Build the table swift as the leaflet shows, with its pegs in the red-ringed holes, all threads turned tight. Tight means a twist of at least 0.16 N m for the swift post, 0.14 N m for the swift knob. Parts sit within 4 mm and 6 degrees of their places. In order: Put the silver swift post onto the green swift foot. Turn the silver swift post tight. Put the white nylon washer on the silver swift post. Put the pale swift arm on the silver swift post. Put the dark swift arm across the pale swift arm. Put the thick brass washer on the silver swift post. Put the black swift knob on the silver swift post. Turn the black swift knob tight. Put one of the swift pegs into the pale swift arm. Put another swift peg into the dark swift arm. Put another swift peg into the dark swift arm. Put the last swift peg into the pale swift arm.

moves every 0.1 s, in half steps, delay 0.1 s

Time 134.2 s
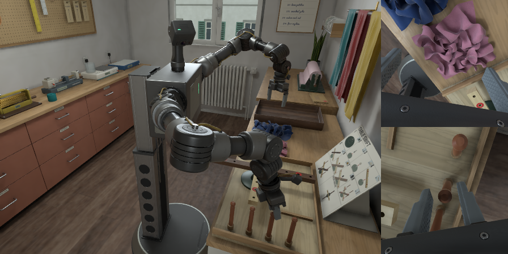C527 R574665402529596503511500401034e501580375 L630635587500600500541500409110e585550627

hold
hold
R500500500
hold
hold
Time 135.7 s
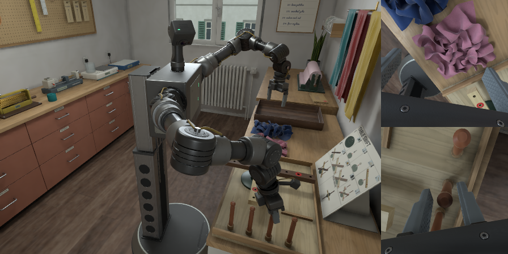C527 R574670403529596503511500401034e502583375 L630634587500600500541500409110e585550627

R500554500
R500536500
R500518500e502504500
R500506500e500496500
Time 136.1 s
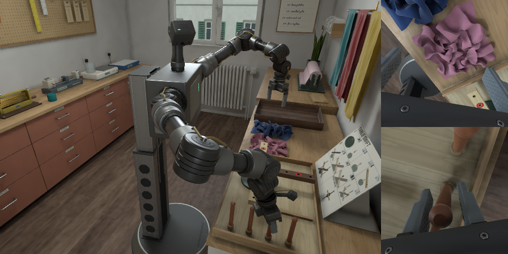C527 R574681402529596503511500401034e504588376 L630634587500600500541500409110e585550627

hold
hold
R500498500500500500466
hold
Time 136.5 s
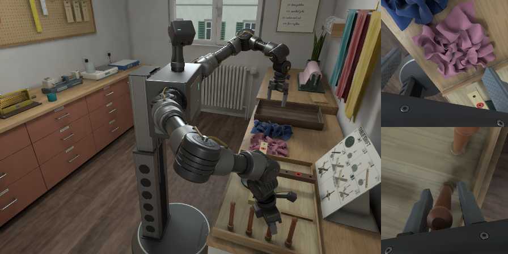C527 R574682402529596503511500401034e504588376 L630634587500600500541500409110e585550627

hold
hold
hold
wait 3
R498490500
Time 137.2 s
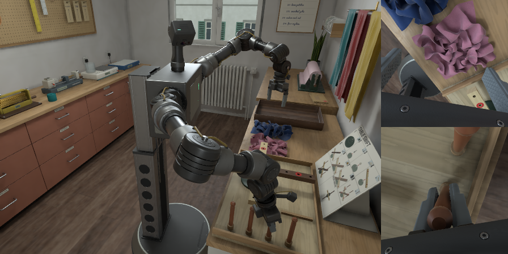C527 R574682402529596503511500401016e504588376 L630634587500600500541500409110e585550627

R498476502
R500448506
R503426516500498500500
R509416543500496500500
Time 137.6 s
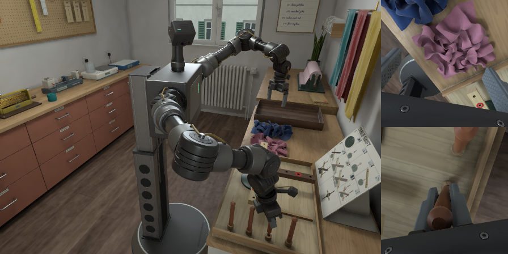C527 R574675403529596503511500401016e503586375 L630634587500600500541500409110e585550627

R518422573500496500500e539450518
R526436604500494500500e568446532
R531446624500492500500
R530454634500490502500
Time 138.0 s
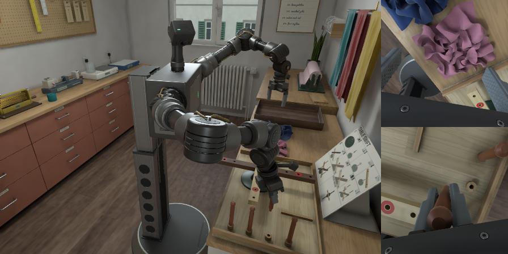C527 R577660419530595504515500401016e509576379 L630634587500600500541500409110e585550627

R528454634500490502500
R528454634502490500500e595446578
R528454632502492500500
R530454632500492500500
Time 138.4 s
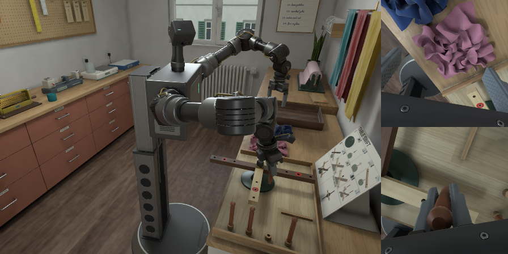C527 R583651446529596506521500402016e530566392 L630634587500600500541500409110e585550627

R530456634500490500500
R530460634502490500500e572458607
R530464634502490500500e563462610
R530478634500492498500e561474614
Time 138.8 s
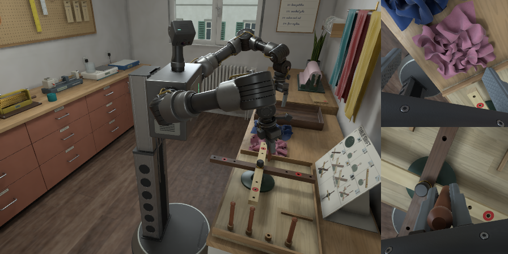C527 R590642473528596508527500404016e546557412 L630634587500600500541500409110e585550627

R528494636500492498500e559490618
R530506638500490500500e557502622
R532514636500490500500e549512621
R530524630502490500500e543524619
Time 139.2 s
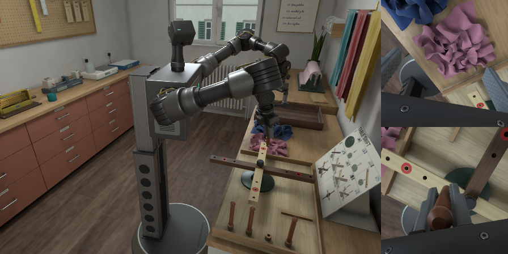C527 R596641501527596509533500406016e558554437 L630634587500600500541500409110e585550627

R525534618502492498500e533530608
R519550585e527540580
R511564551500496498500e523548553
R507558520e517542523
